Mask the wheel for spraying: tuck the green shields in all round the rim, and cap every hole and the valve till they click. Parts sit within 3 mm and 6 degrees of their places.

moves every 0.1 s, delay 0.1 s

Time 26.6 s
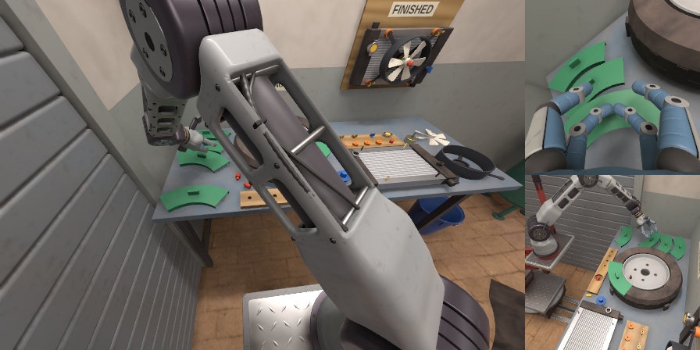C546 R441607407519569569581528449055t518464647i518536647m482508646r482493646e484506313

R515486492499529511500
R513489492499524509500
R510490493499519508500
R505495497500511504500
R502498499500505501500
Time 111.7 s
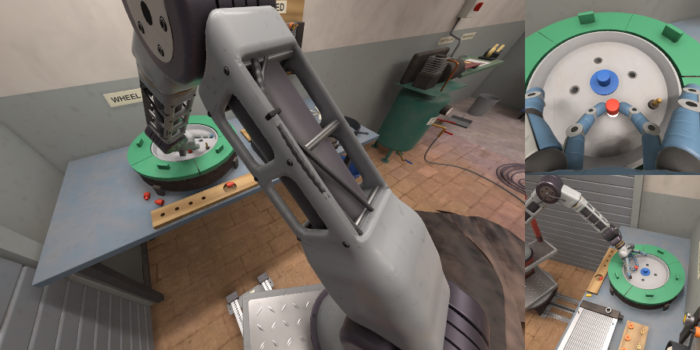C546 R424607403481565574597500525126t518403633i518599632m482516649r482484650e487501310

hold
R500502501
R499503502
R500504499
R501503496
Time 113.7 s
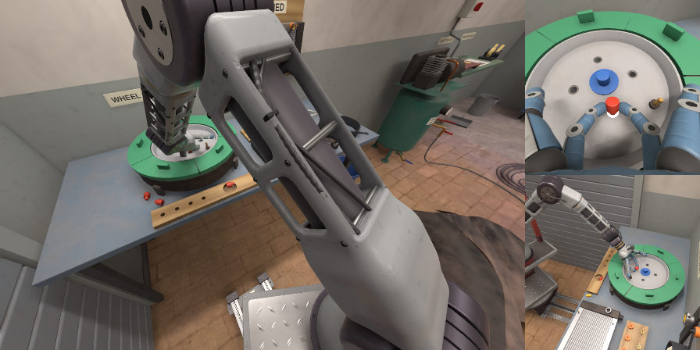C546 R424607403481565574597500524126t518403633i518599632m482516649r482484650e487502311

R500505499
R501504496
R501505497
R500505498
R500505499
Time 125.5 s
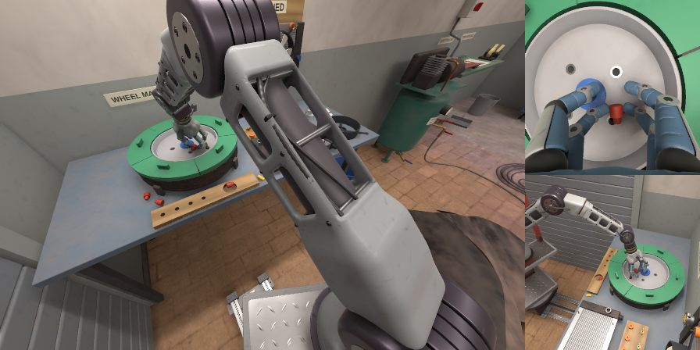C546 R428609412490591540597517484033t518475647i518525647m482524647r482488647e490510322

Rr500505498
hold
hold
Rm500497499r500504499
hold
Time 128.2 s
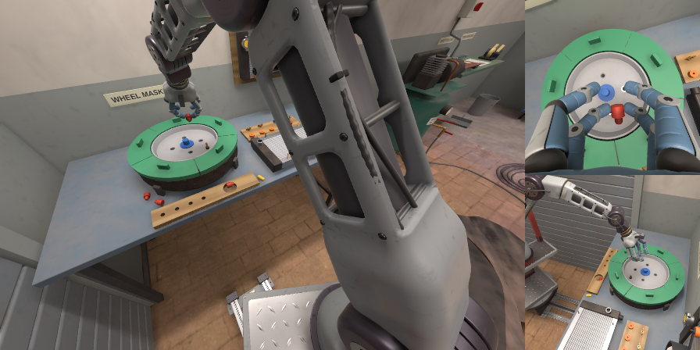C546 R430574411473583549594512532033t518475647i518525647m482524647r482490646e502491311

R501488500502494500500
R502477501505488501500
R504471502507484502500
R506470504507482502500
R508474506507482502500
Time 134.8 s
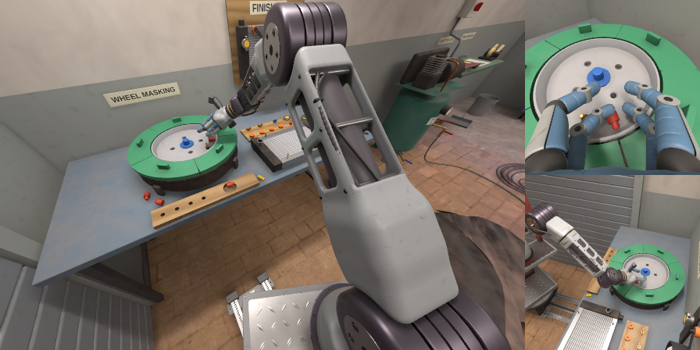C546 R440601421419559508510500599033t518475647i518525647m482523648r482496644e517514341

R497499500499494487500
R497499499499491482500
R495498498500489476500m500502500
R496499498501488473500
R496500499502488471500
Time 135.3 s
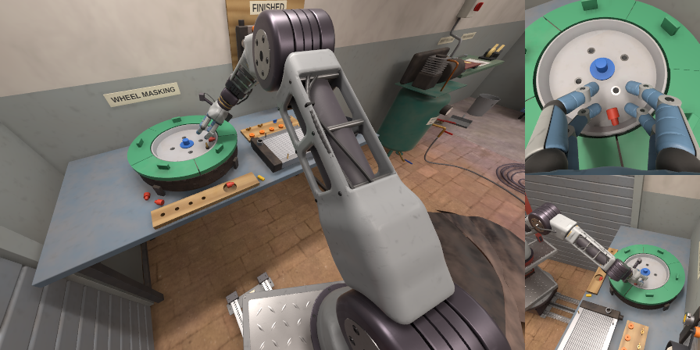C546 R439601421441581498496500600037t518474647i518527647m482526646r482473647e509518341

R497500499503488471500
R497500498504489475500
R498501498504491480500
R499501498504494485500
R499501498502496490500
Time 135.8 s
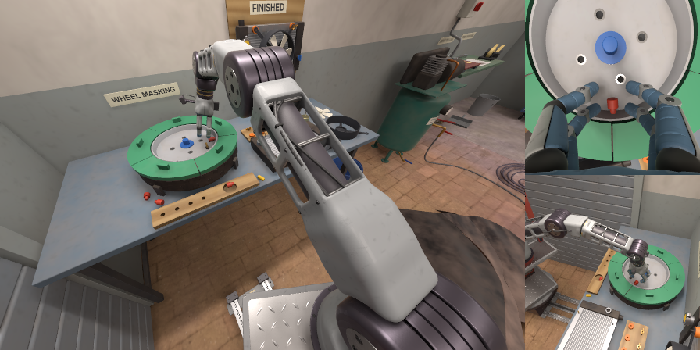C546 R439602420479598495478500598037t518473647i518527647m482527646r482473647e498529341

R500500499501498495500
hold
hold
hold
hold
hold
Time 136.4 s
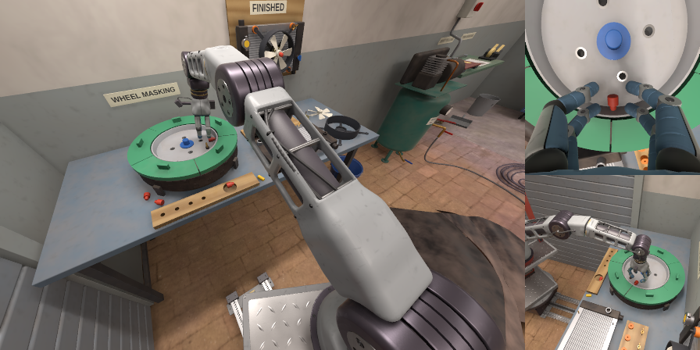C546 R439602420488599497475500597037t518473647i518527647m482527646r482473647e495532341

hold
R499500500
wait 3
R499508500500499500500t500501500i500498500m500499500r500502500
R498515499
R498517499500499500500
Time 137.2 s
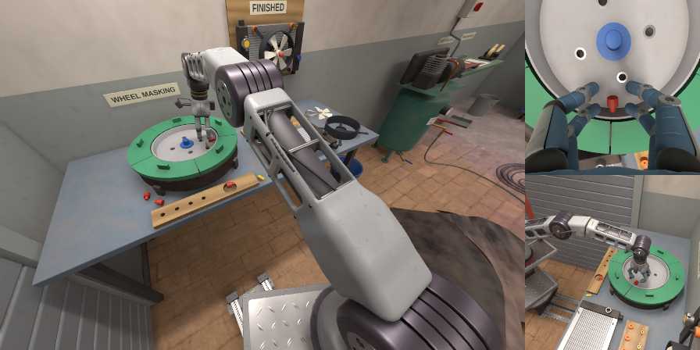C546 R438604420488599497474500597036t518474647i518526647m482526646r482474647e495533341

R499513500t500501500m500499500
R499512500
R499510500
R499506500
hold
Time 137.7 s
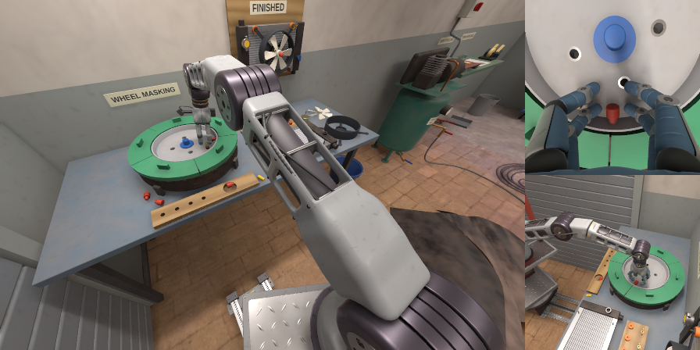C546 R438610419488599497474500596034t518475647i518525647m482525646r482475647e494535342

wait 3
Rm500498501r500503500
hold
hold
Rm500497500r500503500
Rm500497500r500503500
Rm500497500r500503500
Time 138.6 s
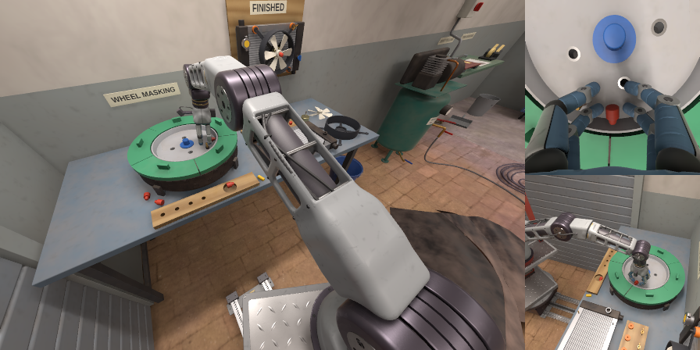C546 R438611419488599497474500596034t518475647i518525647m482523647r482479647e494535342

Rm500497500r500503500
Rm500496500r500503500
Rr500503500
Rm500496500r500504500
Rm500496499r500504499
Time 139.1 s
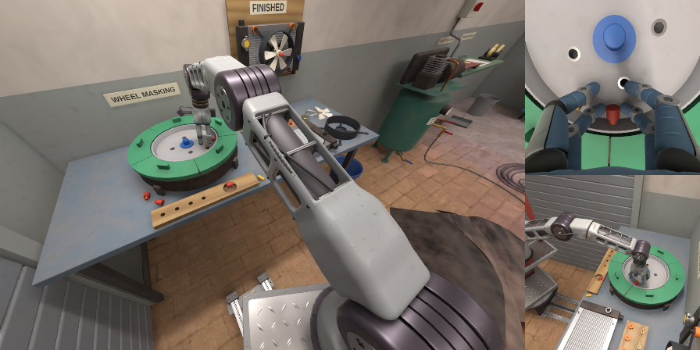C546 R438611419488599497474500596034t518475647i518525647m482518647r482482647e494535342

Rm500495499r500505499
R501499500
R501492500
R501484500
R501479500498499503500
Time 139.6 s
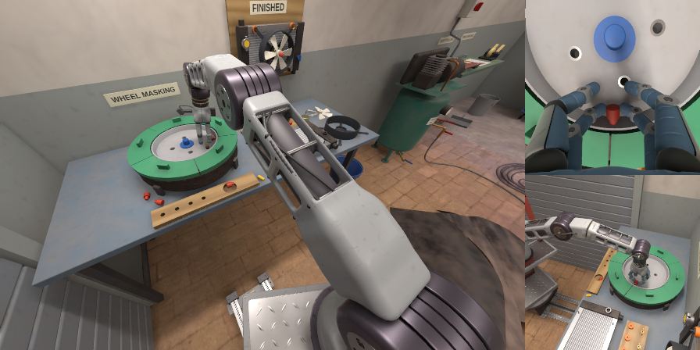C546 R438607419488599497474500596034t518475647i518525647m482518648r482483647e494534341

R503479500495498507500
R504483500492498515500
R504490498489498522500
R505496497488500528500
R505499497490503531500
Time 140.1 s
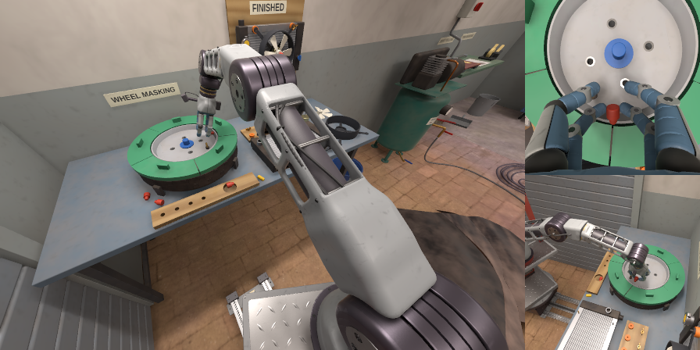C546 R439600418465592484470505595034t518475647i518525647m482518648r482483647e501531344

R505500498493507530500
R505502499496509526500
R504504500498510521500
R504504500499510516500
R503503500500507511500
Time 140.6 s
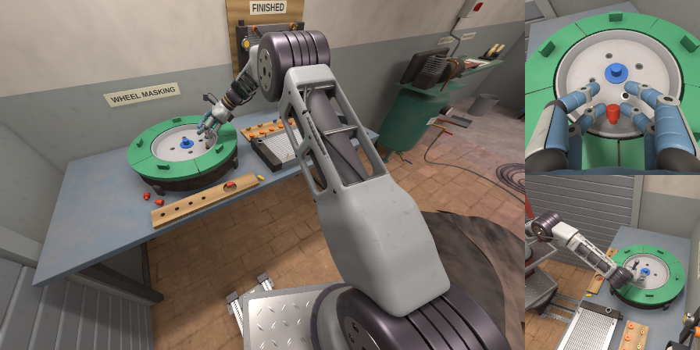C546 R440600418426565485481502598034t518475647i518525647m482518648r482483647e514523346

R502502500500505506500
R500501500500503503500
R500500500
hold
hold
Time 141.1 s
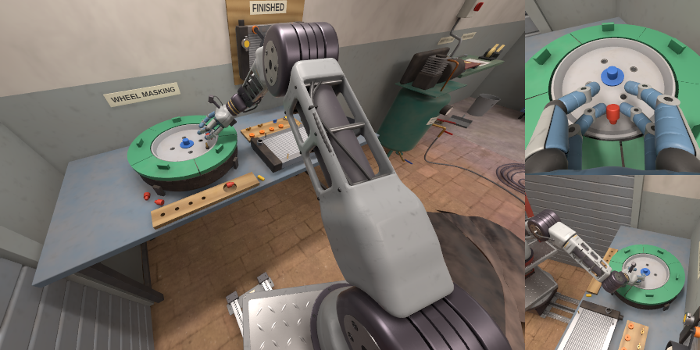C546 R440601418420559490488500599034t518475647i518525647m482518648r482483647e517520345

hold
R504503501
R508506502
R510505502
R508501501
R508497501
R507495501
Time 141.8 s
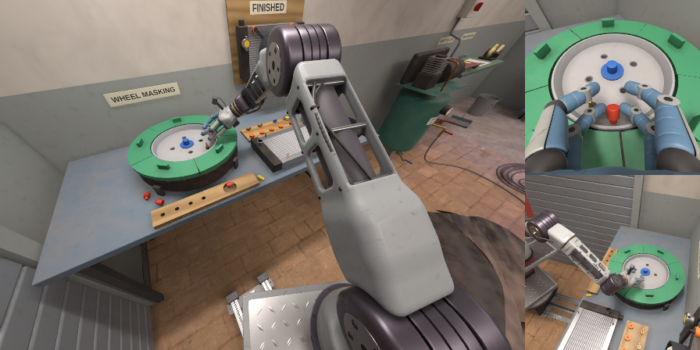C546 R444602418420559490488500599034t518475647i518525647m482518648r482483647e519520346

R508495501
R508496501
R508498501
R507499501
R505499501
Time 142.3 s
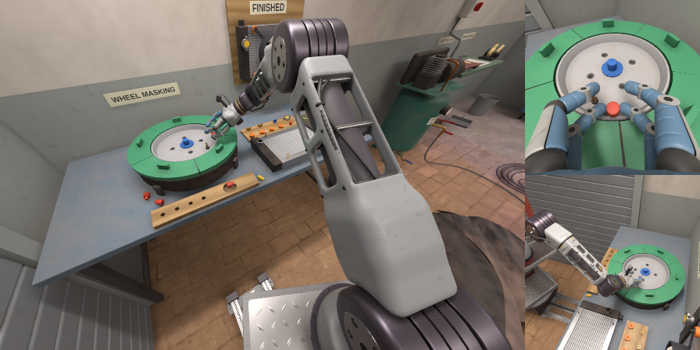C546 R448600419420559490487500599034t518475647i518525647m482518648r482483647e521519345

hold
hold
hold
R493499500500501500500
R485498500500504500500
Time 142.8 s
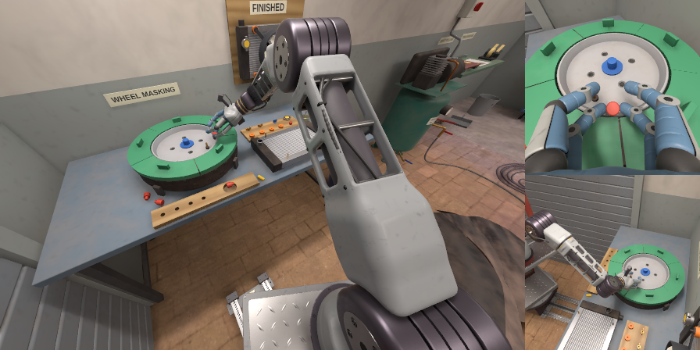C546 R449600419420559490487500599034t518475647i518525647m482518648r482483647e522518345

R481499502500510500500
R483501505500515500500
R487503505500514500500
R492505503501511499500
R496504502
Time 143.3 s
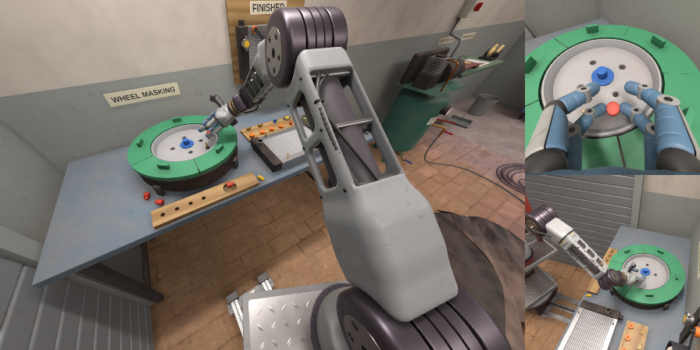C546 R441601421419559505507500600034t518475647i518525647m482518648r482483647e517514341

R499501500500502500500
hold
R500500500
hold
hold
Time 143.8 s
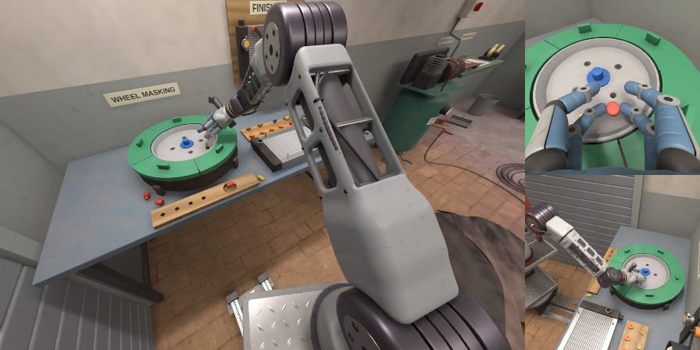C546 R440601422420559508510500599034t518475647i518525647m482518648r482483647e517514341

hold
R492500501500500497500
R484501502500500495500
R479501501500500493500
R480502502500500493500
R482502502500501494500
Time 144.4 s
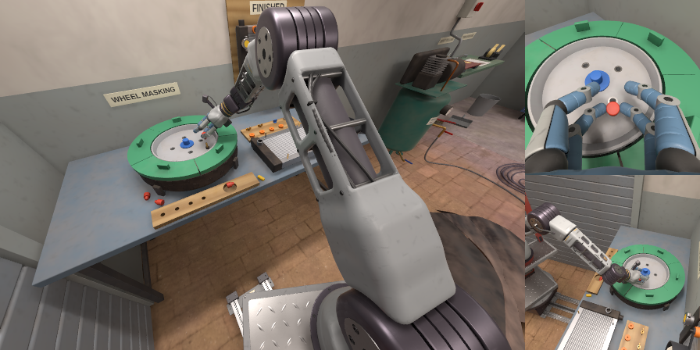C546 R434602422424565508510499599034t518475647i518525647m482518648r482483647e512516341

R487505501500501495500
R493506500500500497500
R497508501
hold
R500502499
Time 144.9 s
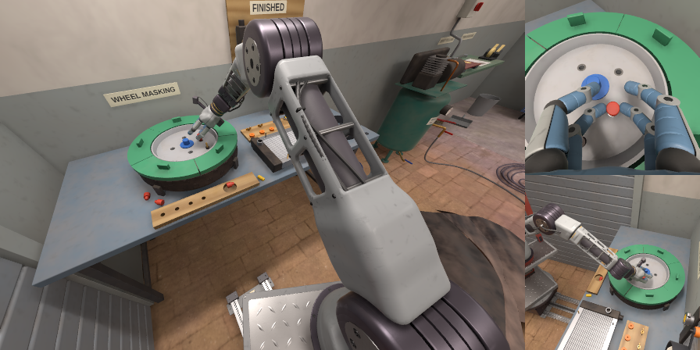C546 R429605423428569508510499599034t518475647i518525647m482518648r482483647e509518341

hold
hold
Rm500508500r500491500
Rm500514500r500484500
Rm500518499r500484499
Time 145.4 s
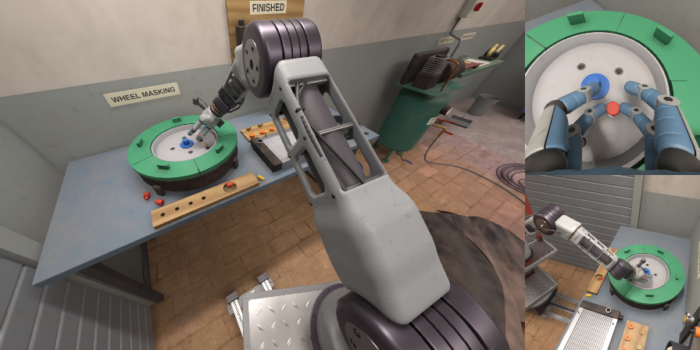C546 R429605423428569508510499599034t518475647i518525647m482518648r482482647e509518341

Rm500508499r500492499
Rm500499499r500501499
Rm500494500r500505500
hold
Rm500497500
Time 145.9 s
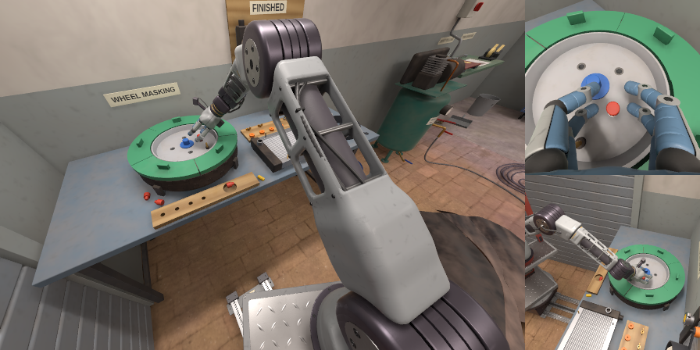C546 R429605423428569508510499599034t518475647i518525647m482528647r482472647e509519341

hold
hold
R500498501499500500500
R500496501499499500500
hold
R500498500
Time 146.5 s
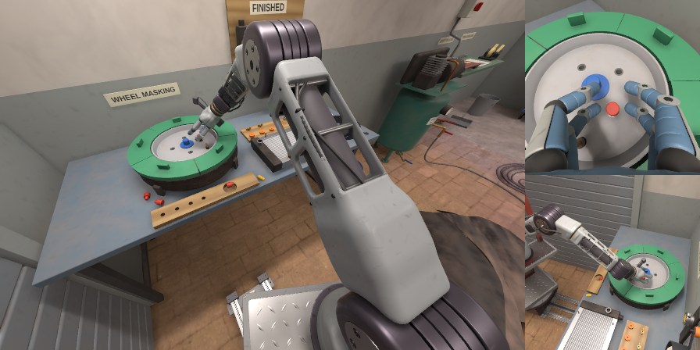C546 R429604423428569507510500600034t518475647i518525647m482526647r482474647e509519341

hold
hold
Rm500491500r500508500
Rm500484500r500516500
Rm500484500r500516500
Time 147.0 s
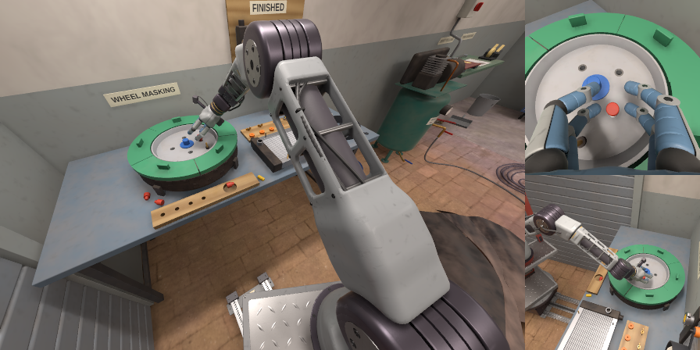C546 R429604423428569507510500600034t518475647i518525647m482523647r482477647e509519341

hold
Rm500488498r500512498
Rm500484495r500517495
R500501500m500484495
Rr500517495
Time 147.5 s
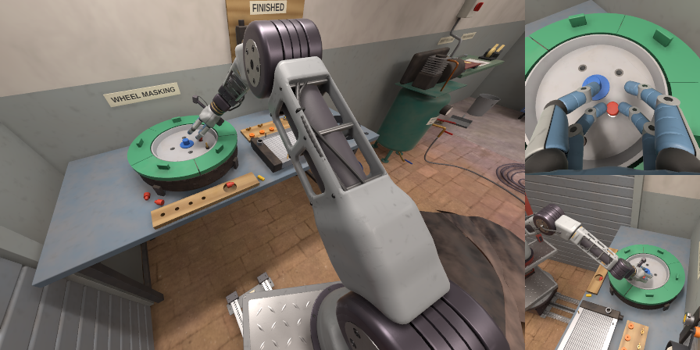C546 R429604423428569507510500600034t518475647i518525647m482516649r482483649e509519341

hold
hold
R501503500
R501505500
R501507501
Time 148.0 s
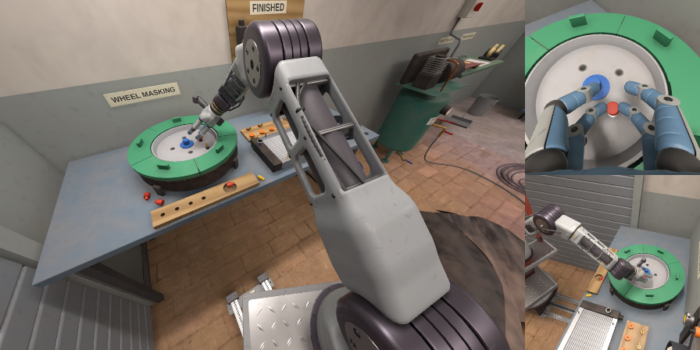C546 R429604423428569507509500600034t518475647i518525647m482516649r482484650e509519341

R500508500
R500509500
R499509500
hold
R500503500
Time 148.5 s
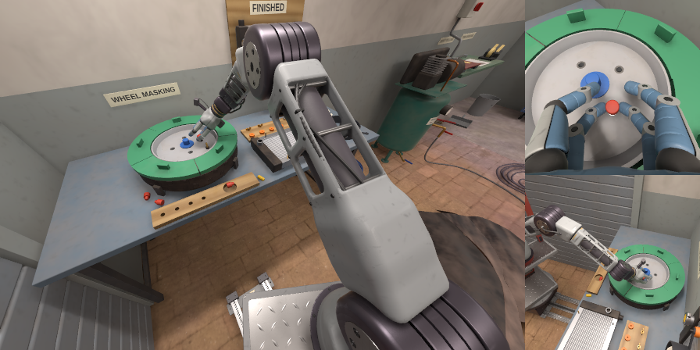C546 R430607423428569507509500600034t518475647i518525647m482516649r482483650e509520342

hold
hold
Rm500513500r500489500
Rm500517500r500483500
Rm500516499r500482499
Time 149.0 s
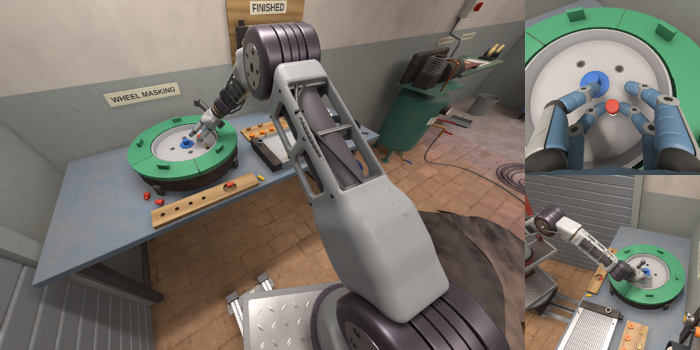C546 R430607423428569507509500600034t518475647i518525647m482519649r482481650e509520342

Rr500490499
Rm500499498r500501498
Rm500496499r500506498
Rm500495499
hold
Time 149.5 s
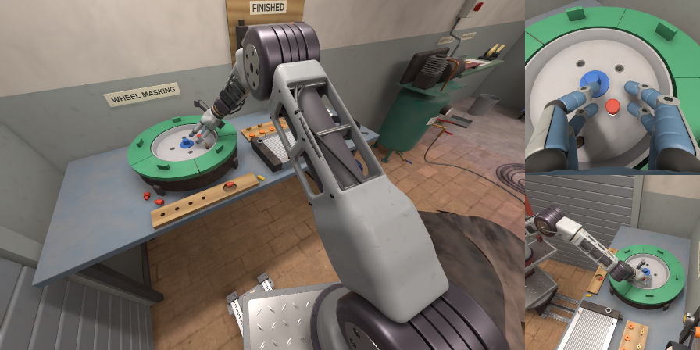C546 R430607423428569507509500600034t518475647i518525647m482529647r482471648e509520342

hold
R498494500499500498500
R497489500499500495500
R497487500500500494500
R499490500500500495500
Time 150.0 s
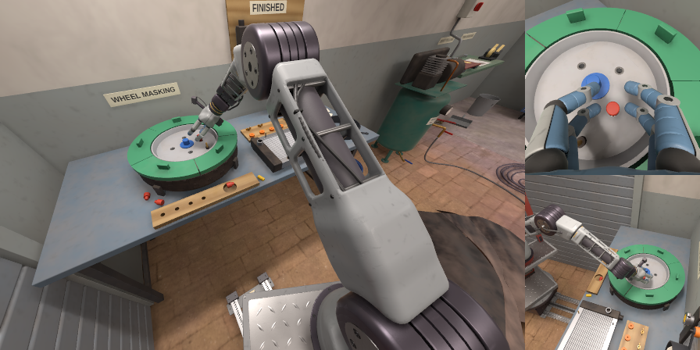C546 R429604423432573507510500600034t518475647i518525647m482527647r482473647e508519341

R500494501
hold
hold
hold
R500504500
R501507499
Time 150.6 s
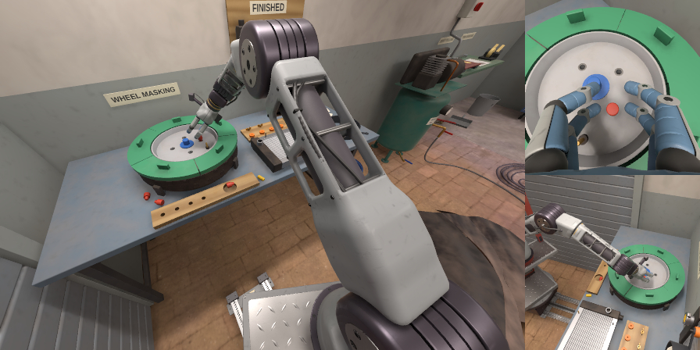C546 R429602423433574507510500600034t518475647i518525647m482527647r482473647e507519340

R501506499
R500502500
hold
hold
Rm500491499r500509499
Rm500483499r500517499
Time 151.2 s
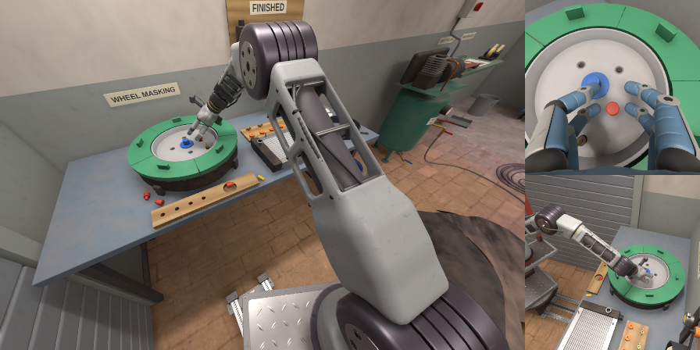C546 R429604423433574507510500600034t518475647i518525647m482527647r482473647e507519341

hold
hold
Rm500487498r500513498
Rm500481496r500519496
hold
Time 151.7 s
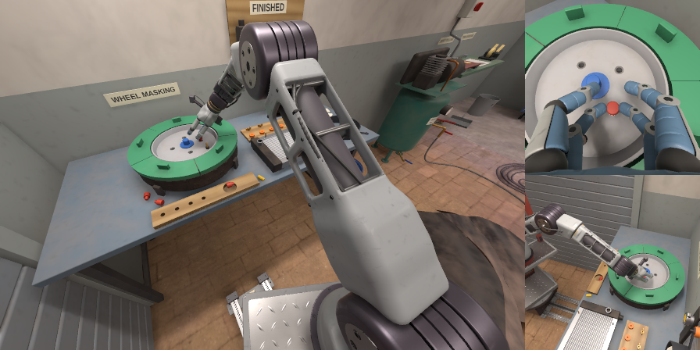C546 R429604423433574507510500600034t518475647i518525647m482517648r482483648e507519341

hold
Rr500519494
hold
hold
R501504500
R501506500
